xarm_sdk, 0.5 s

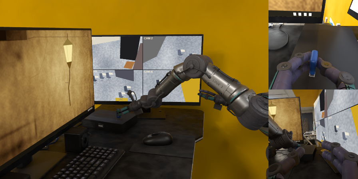R 332 113 154, 72 64 26, 67 -75 0, 22, tips 0 -17 96, 8 16 97, -8 16 96. L 494 415 79, 69 58 -43, 63 -78 -2, 2, tips 0 7 95, 8 -6 97, -8 -6 96. Camera -493 910 413, 85 -49 -21, -50 -87 -1
right.set_servo_cartesian([331.7, 112.5, 153.7, 0.5, -75.0, -138.8])
right.set_gripper_position(226)
right.move_thumb(0.0, -17.3, 96.3)
right.move_index(7.6, 16.0, 96.7)
right.move_middle(-7.6, 16.4, 96.4)
left.set_servo_cartesian([493.7, 415.4, 78.6, -176.7, -64.7, 36.2])
left.set_gripper_position(17)
left.move_thumb(0.0, 7.0, 94.7)
left.move_index(7.6, -5.7, 96.8)
left.move_middle(-7.6, -6.1, 96.4)

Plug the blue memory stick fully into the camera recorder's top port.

right.set_servo_cartesian([331.7, 112.6, 153.6, 0.6, -74.9, -138.8])
right.set_gripper_position(225)
right.move_thumb(0.0, -17.3, 96.2)
right.move_middle(-7.6, 16.9, 96.5)
left.set_servo_cartesian([493.9, 415.9, 72.2, -176.8, -64.6, 36.3])
left.set_gripper_position(0)
left.move_thumb(0.0, -19.9, 73.8)
left.move_index(7.6, 18.6, 80.5)
left.move_middle(-7.6, 17.8, 80.4)
